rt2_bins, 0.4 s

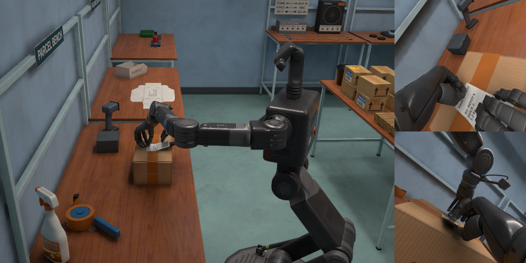R 560 95 155, 70 37 -62, 54 29 79, 18, tips 15 29 124, 21 62 125, 3 62 125, -12 62 121, -28 62 109. L 644 125 139, -9 0 -100, -99 12 8, 0, tips 14 -39 123, 21 -48 125, 4 -49 124, -12 -51 122, -28 -53 109. Base. Camera -265 1584 1012, 37 -83 -42, -91 -42 3

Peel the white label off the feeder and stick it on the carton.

0 110 104 144 128 128 129 192 128 127 128 128 128 128 129 129 128 128 128 128 128 129 128 126 127 128 128 128 128 255 131 107 116 127 140 122 128 134 125 128 128 128 128 128 128 128 128 128
